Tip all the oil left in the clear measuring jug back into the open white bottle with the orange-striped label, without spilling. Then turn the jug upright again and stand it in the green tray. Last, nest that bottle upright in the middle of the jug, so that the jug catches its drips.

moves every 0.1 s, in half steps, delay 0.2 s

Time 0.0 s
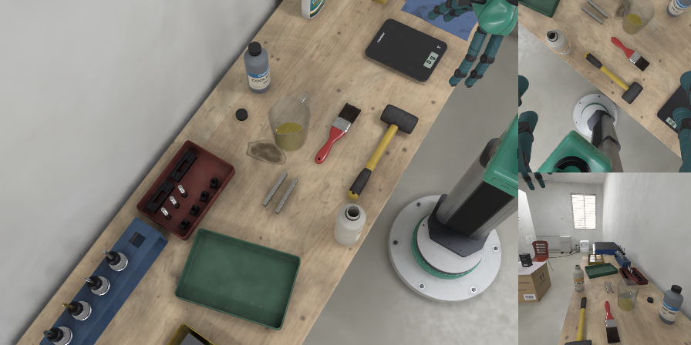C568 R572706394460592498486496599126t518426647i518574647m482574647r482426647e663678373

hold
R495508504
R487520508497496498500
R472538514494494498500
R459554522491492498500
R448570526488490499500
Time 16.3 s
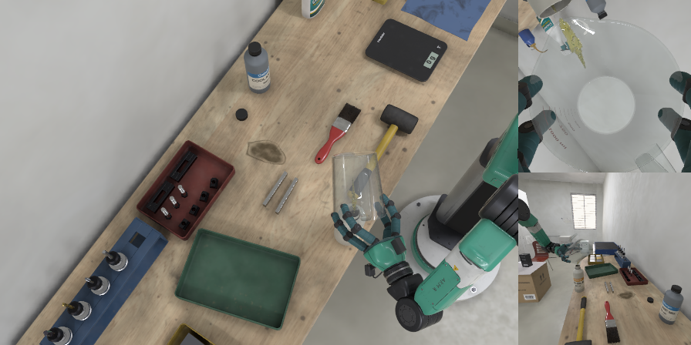C568 R534782339461499592418456464110t518438647i518565647m482559647r482444647e593726316

R500506490516500502500
R500504493512500501500
R501502496509500502500
R501500498507500500500
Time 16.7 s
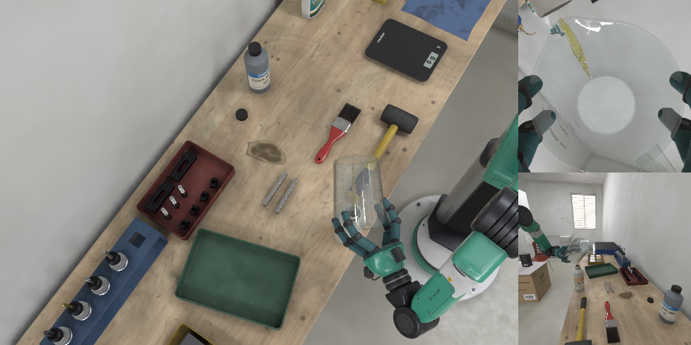C568 R534783337461489591418459460110t518438647i518565647m482559647r482444647e591732314

R501502498
R500502497504500501500
R500502497504500501500
hold
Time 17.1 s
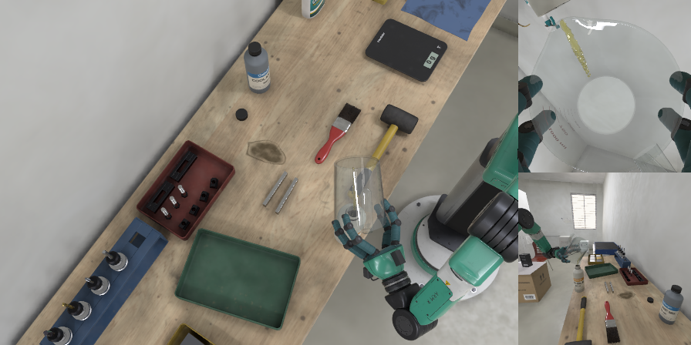C568 R535784336461485591418460458110t518438647i518565647m482559647r482444647e591733313

R501500498503500500500
R501500498504500501500
hold
R498502499503500500500
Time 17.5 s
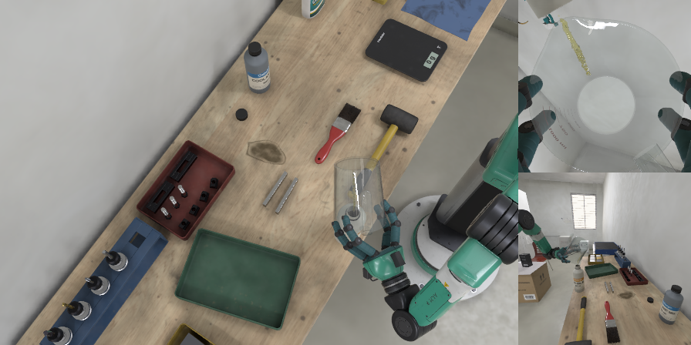C568 R535784336461483590418461457110t518438647i518565647m482559647r482444647e591735312

R500500500503500500500
hold
R501500498
hold
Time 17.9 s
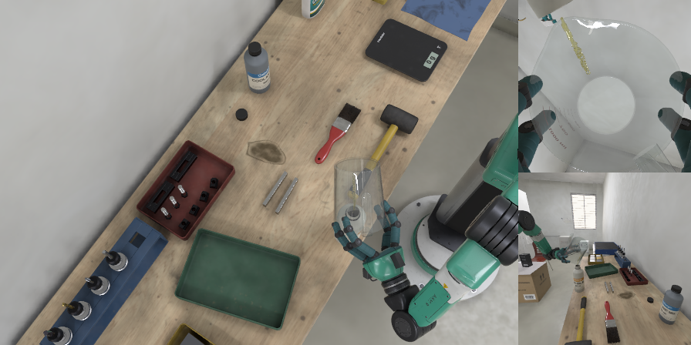C568 R534784336461481590418462456110t518438647i518565647m482559647r482444647e590735312

R500500500
hold
hold
hold
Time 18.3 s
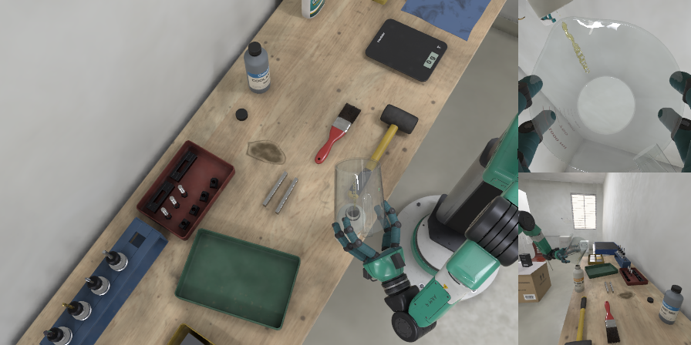C568 R535784336461481590418462456110t518438647i518565647m482559647r482444647e590736312

hold
hold
hold
hold
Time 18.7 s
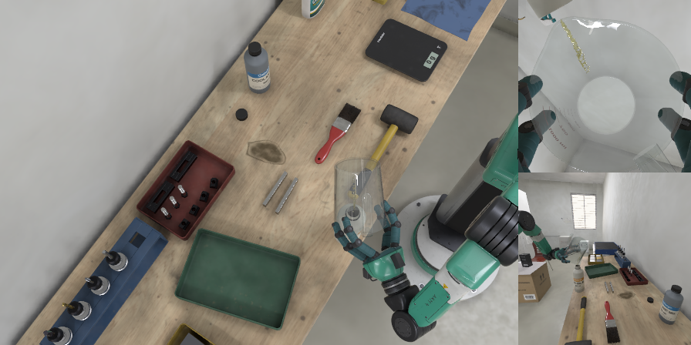C568 R535784336461481590418462456110t518438647i518565647m482559647r482444647e590736312

hold
hold
hold
hold
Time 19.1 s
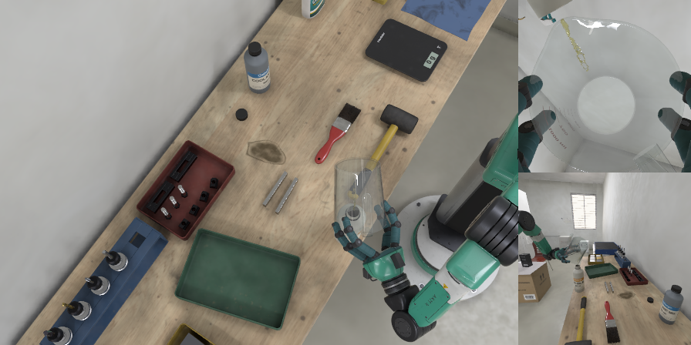C568 R535784336461481590418462456110t518438647i518565647m482559647r482444647e590736312

hold
hold
hold
hold
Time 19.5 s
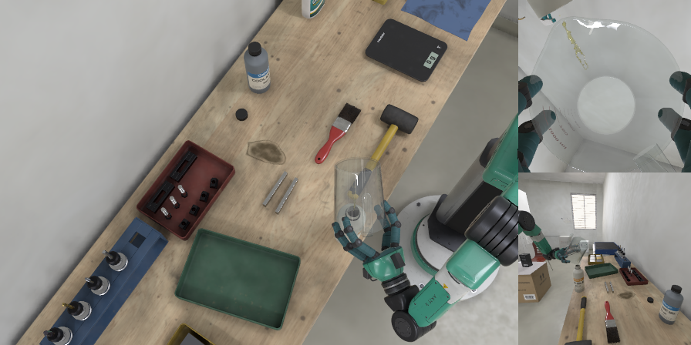C568 R535784336461481590418462456110t518438647i518565647m482559647r482444647e590736312

hold
hold
hold
hold
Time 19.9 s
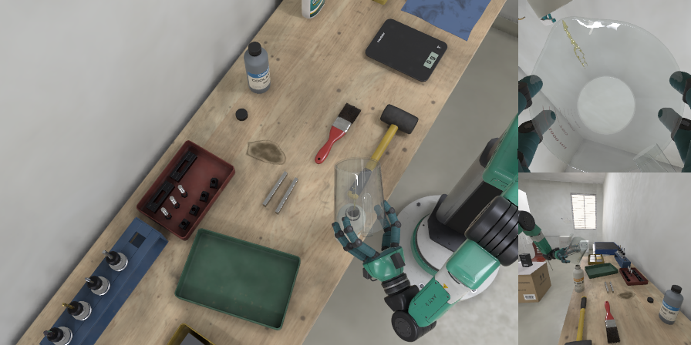C568 R535784336461481590418462456110t518438647i518565647m482559647r482444647e590736312

hold
hold
hold
hold
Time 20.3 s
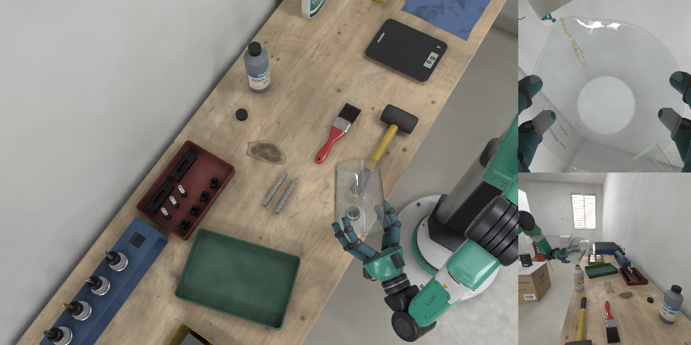C568 R535784336461481590418462456110t518438647i518565647m482559647r482444647e590736312

hold
hold
hold
hold
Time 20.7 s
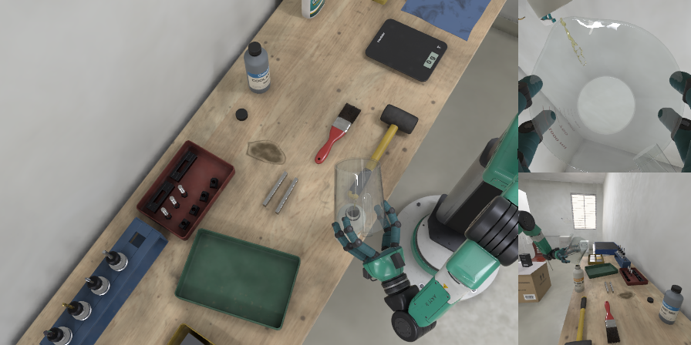C568 R535784336461481590418462456110t518438647i518565647m482559647r482444647e590736312

hold
hold
hold
hold
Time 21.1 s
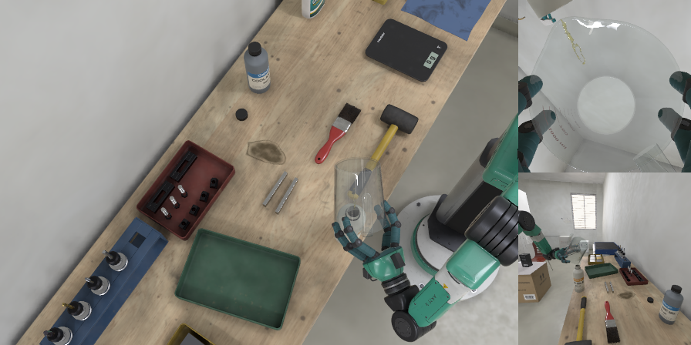C568 R535784336461481590418462456110t518438647i518565647m482559647r482444647e590736312

hold
hold
hold
hold
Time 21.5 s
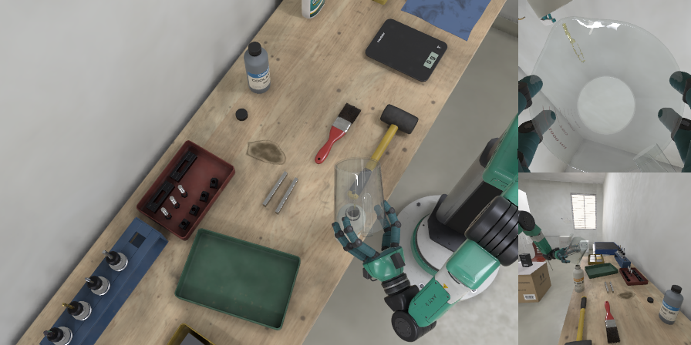C568 R535784336461481590418462456110t518438647i518565647m482559647r482444647e590736312

hold
hold
hold
Rt500531501i501453500m501453496r501542496
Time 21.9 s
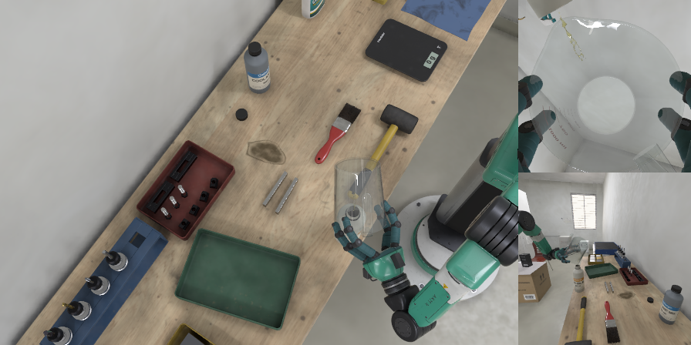C568 R535784336461481590418462456110t518438647i518565647m482559647r482444647e590736312

hold
hold
hold
hold
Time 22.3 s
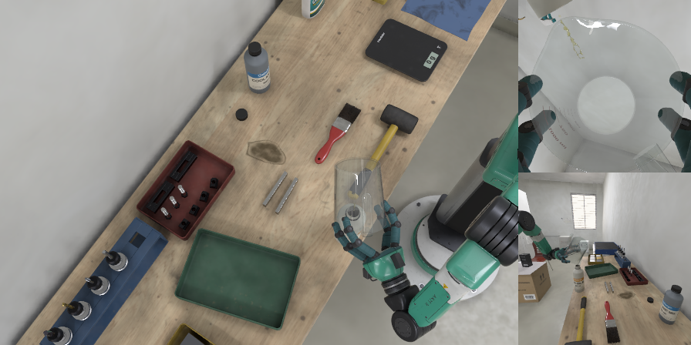C568 R535784336461481590418462456110t519438647i518565647m482559647r482444647e590736312

hold
hold
hold
hold
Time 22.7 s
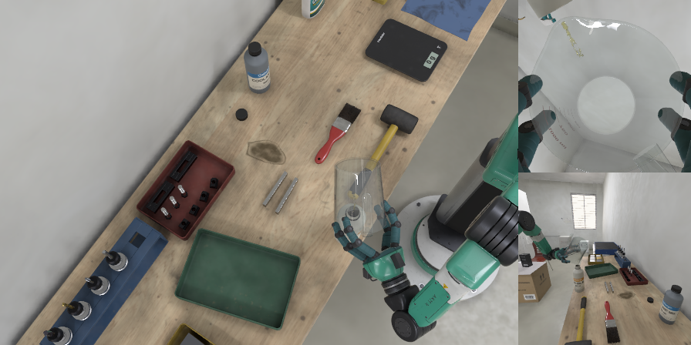C568 R535784336461481590418462456110t519438647i518565647m482559647r482444647e590736312

hold
hold
hold
hold
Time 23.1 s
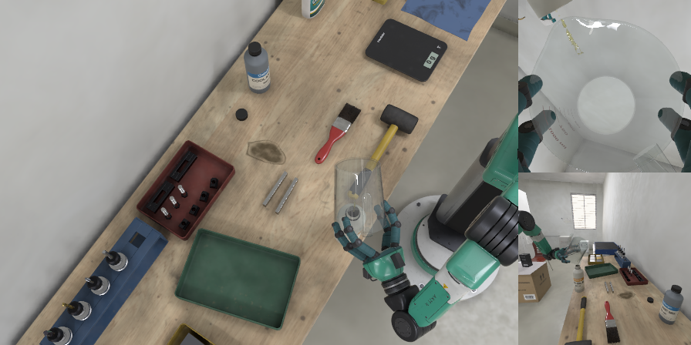C568 R535784336461481590418462456110t519438647i518565647m482559647r482444647e590736312

hold
hold
hold
hold
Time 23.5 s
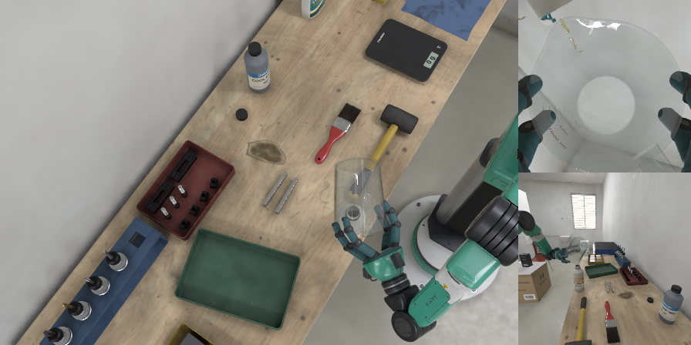C568 R535784336461481590418462456110t519438647i518565647m482559647r482444647e590736312

hold
hold
hold
hold
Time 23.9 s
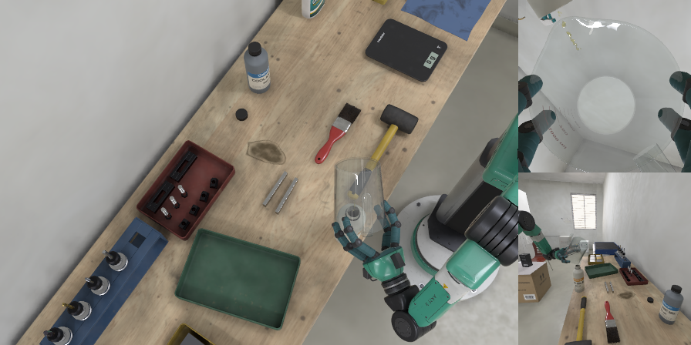C568 R535784336461481590418462456110t519438647i518565647m482559647r482444647e590736312

hold
hold
hold
hold
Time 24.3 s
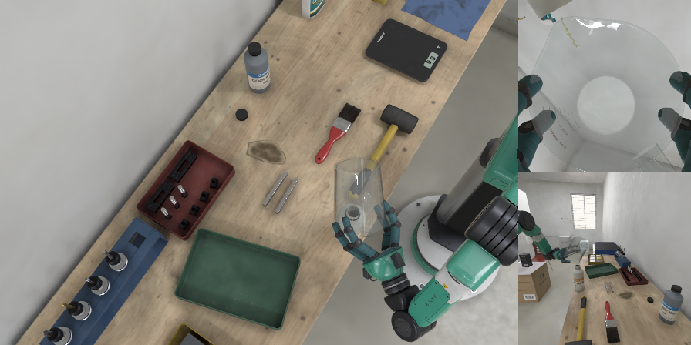C568 R535784336461481590418462456110t519438647i518565647m482559647r482444647e590736312

hold
hold
hold
hold
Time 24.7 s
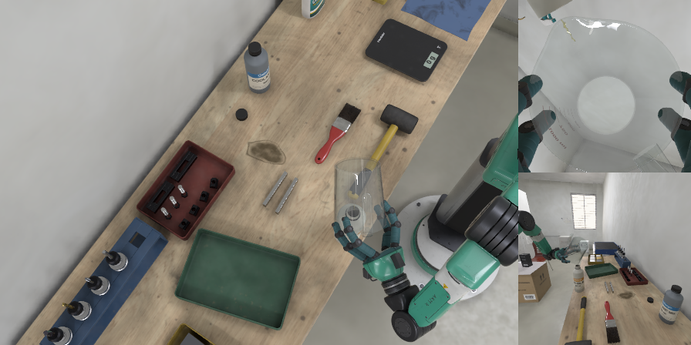C568 R535784336461481590418462456110t519438647i518565647m482559647r482444647e590736312

hold
hold
hold
hold
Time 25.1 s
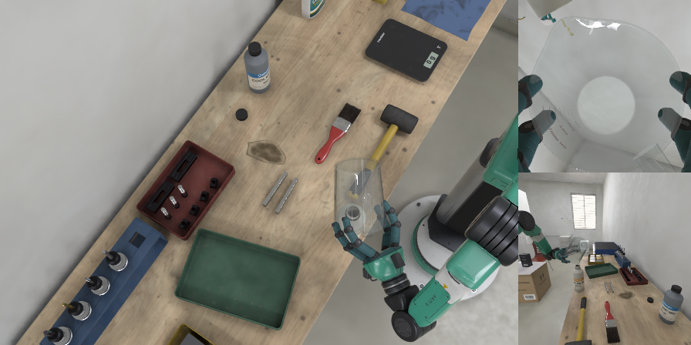C568 R535784336461481590418462456110t519438647i518565647m482559647r482444647e590736312

hold
hold
hold
hold
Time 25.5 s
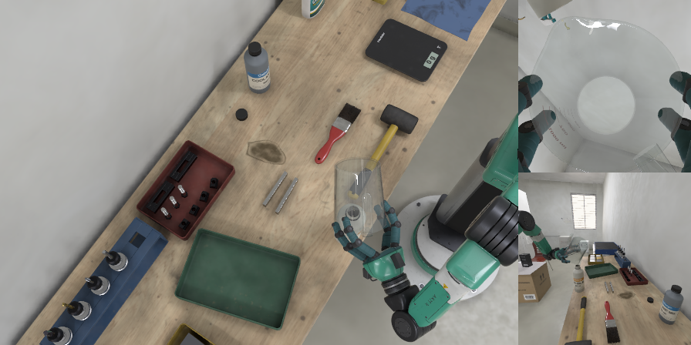C568 R535784336461481590418462456110t519438647i518565647m482559647r482444647e590736312

hold
hold
Ri501453500m501453496r501542496
Ri501453500m501453496r501542496
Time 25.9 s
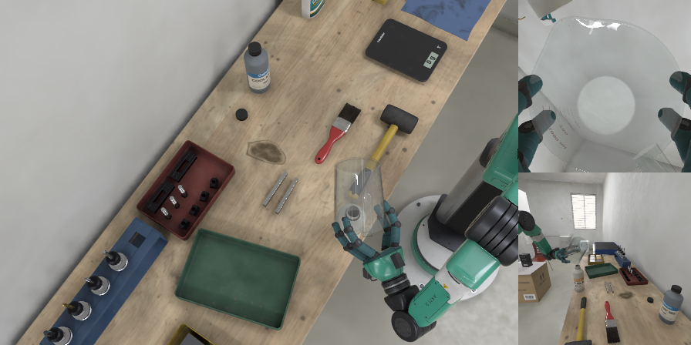C568 R535784336461481590418462456110t519438647i518565647m482559647r482444647e590736312

Ri501453500m501453496r501542496
Ri501453500m501453496r501542496
Ri501453500m501453496r501542496
Ri501453500m501453496r501542496
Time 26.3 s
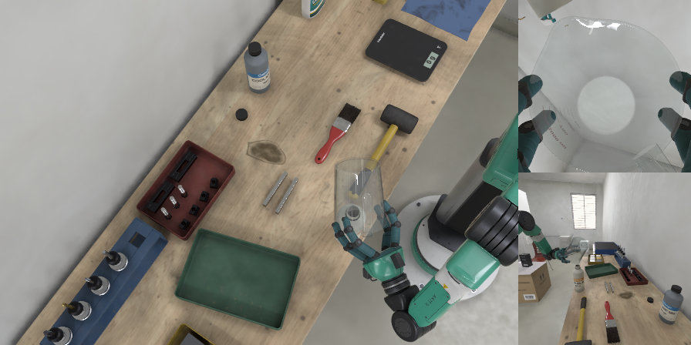C568 R535784336461481590418462456110t519438647i518565647m482559647r482444647e590736312

Rt499532501i501453500m501453496r501542496
Ri501453500m501453496r501542496
Ri501453500m501453496r501542496
Ri501453500m501453496r501542496
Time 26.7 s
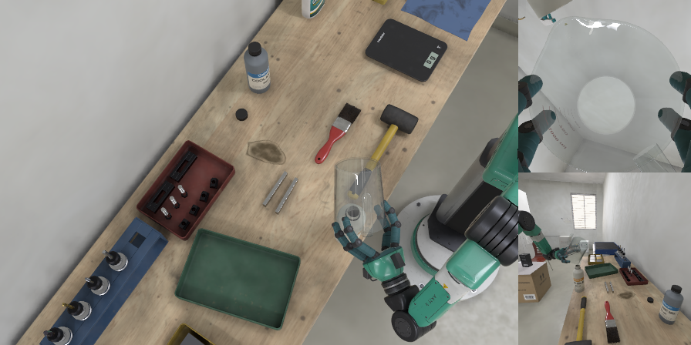C568 R535784336461481590418462456110t518438647i518565647m482559647r482444647e590736312

R500498503497500498500i501453500m501453496r501542496
R501494506491498496500i501453500m501453496r501542496
R502488511482498494500i501453500m501453496r501542496
R502484517475500494500i501453500m501453496r501542496
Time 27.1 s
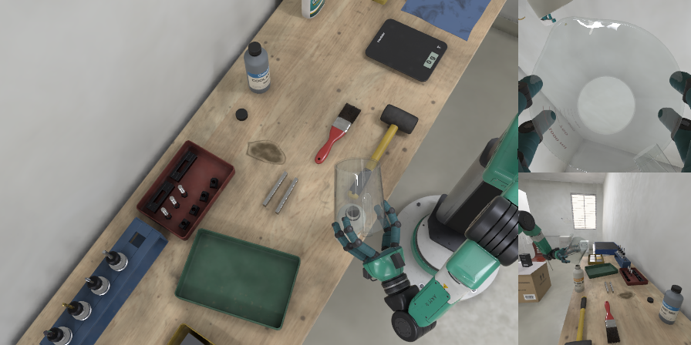C568 R534784336460484590418462457110t518438647i518565647m482559647r482444647e591734313

R500482520468500493500i501453500m501453496r501542496
R499478524463500493500i501453500m501453496r501542496
R499476524462500494500i501453500m501453496r501542496
R496476525460500497500i501453500m501453496r501542496
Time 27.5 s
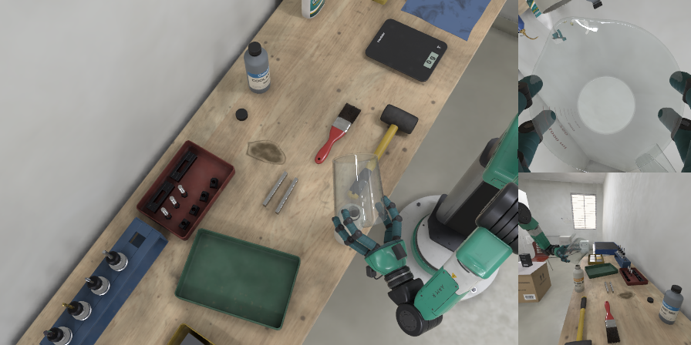C568 R534782339459502591417459464110t518438647i518565647m482559647r482444647e595721319

R492476521459502502500i501453500m501453496r501542496
R488476516459502505500i501453500m501453496r501542496
R484478511460504507500i501453500m501453496r501542496
R481478506462504511500i501453500m501453496r501542496
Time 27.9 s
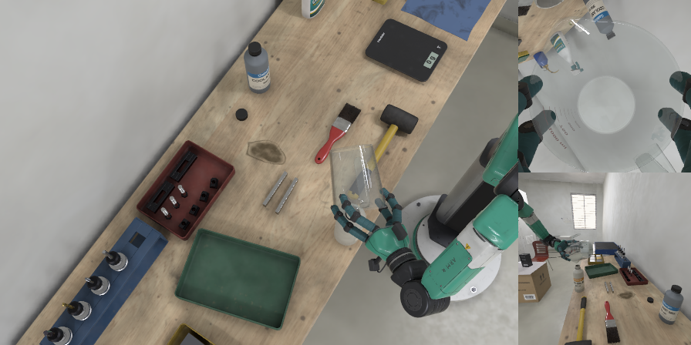C568 R533777344460530587416450478110t518438647i518565647m482559647r482444647e600708328

R474480501462506514500i501453500m501453496r501542496
R472480497464506515500i501453500m501453496r501542496
R469480492464506518500i501453500m501453496r501542496
R467482488466508519500i501453500m501453496r501542496
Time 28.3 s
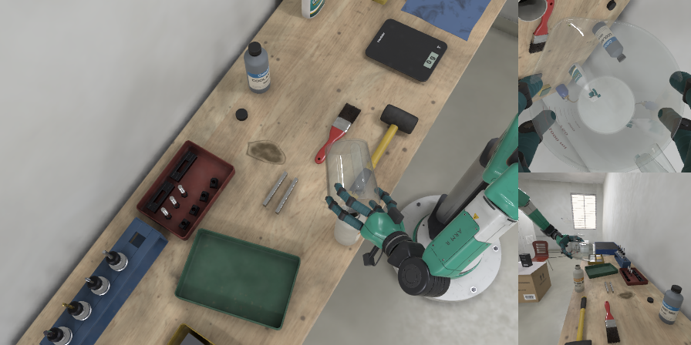C568 R529774344460549577420440497110t518438647i518565647m482559647r482444647e602702336

R465484484464508521500
R460484480464508521500
R460484477466510522500
R458484473466512522500
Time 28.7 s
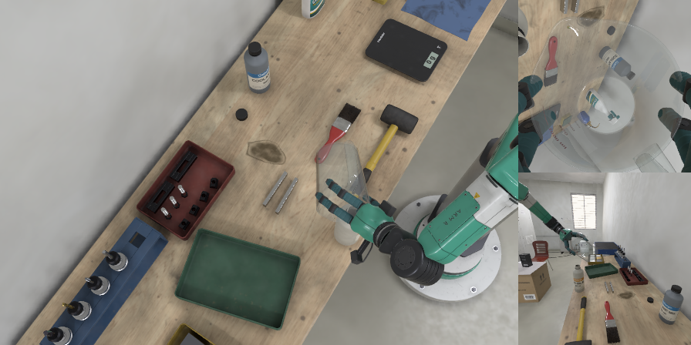C568 R522772341457560568428432514110t518438647i518565647m482559647r482444647e603699340

R457488471469512522500
R455490469469512522500
R454494468467512521500
R453496470467512521500
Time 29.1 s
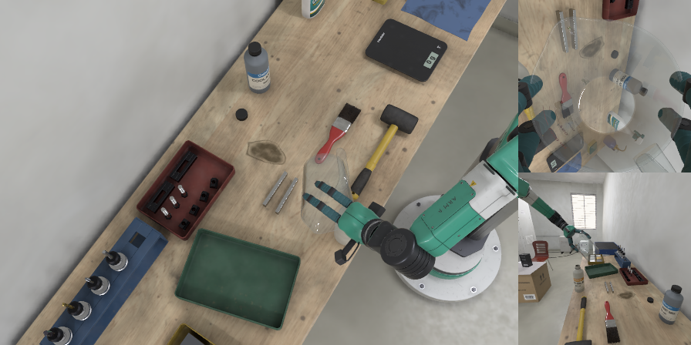C568 R513769335452568555442428539110t518438647i518565647m482559647r482444647e601700341

R453500470467514521500
R454506471467514518500
R454512471467514518500
R452516471465514517500
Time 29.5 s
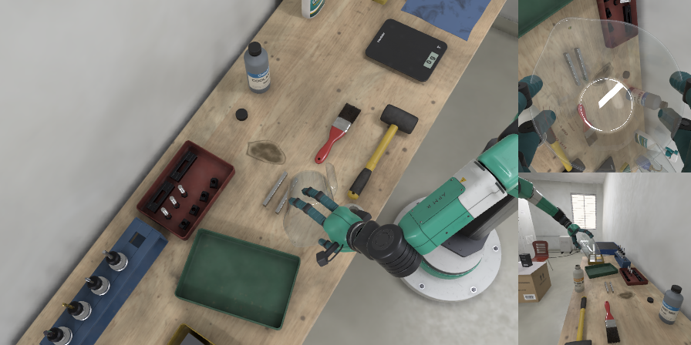C568 R504769329448572545455432557110t518438647i518565647m482559647r482444647e597703341

R452522471465516517500
R452528471465518514500
R453536473466518512500
R453540473466518512500
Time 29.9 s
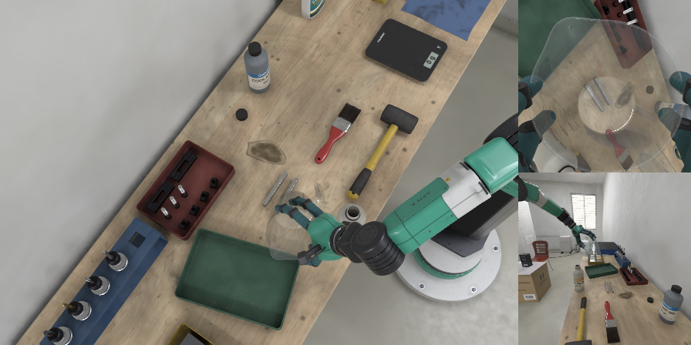C568 R494773322444576532471446579110t518438647i518565647m482559647r482444647e591708340

R454544475464518511500
R455548477466518509500
R455556477466520509500
R455564477467522508500
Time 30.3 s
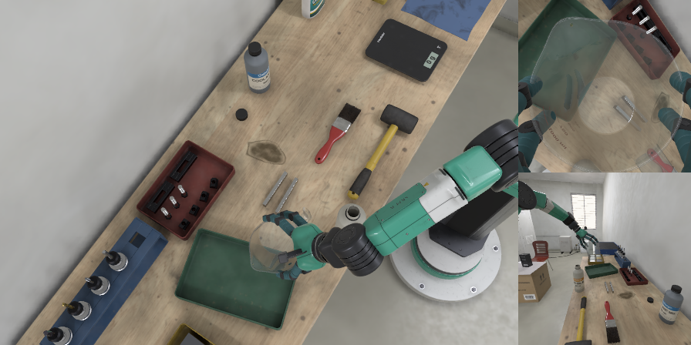C568 R485781317442579522484463591110t518438647i518565647m482559647r482444647e585715340

R455572477465520507500
R455582477465520507500
R463594480470518507500
R472602484476514505500
